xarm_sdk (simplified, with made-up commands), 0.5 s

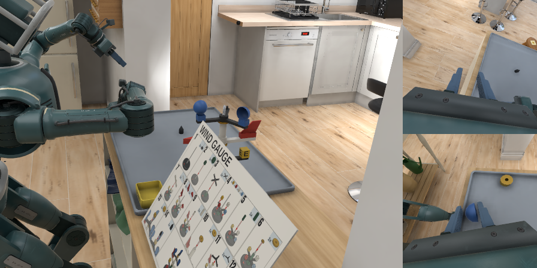R 350 162 869, -25 63 -74, 93 37 0, 35. L 403 342 1046, 66 11 -74, 17 -99 0, 35. Base. Camera 193 -1227 1450, 31 86 -41, 95 -32 4
right.set_servo_cartesian([349.5, 161.7, 869.4, -180.0, -42.6, 111.6])
right.set_gripper_position(270)
left.set_servo_cartesian([403.4, 341.9, 1045.9, 180.0, -42.3, 9.7])
left.set_gripper_position(268)
base.move(0.0, 0.0, 0.0)

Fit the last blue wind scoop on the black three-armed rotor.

right.set_servo_cartesian([350.0, 161.4, 860.6, -179.8, -42.0, 111.4])
right.set_gripper_position(0)
base.move(0.0, -0.2, 0.0)
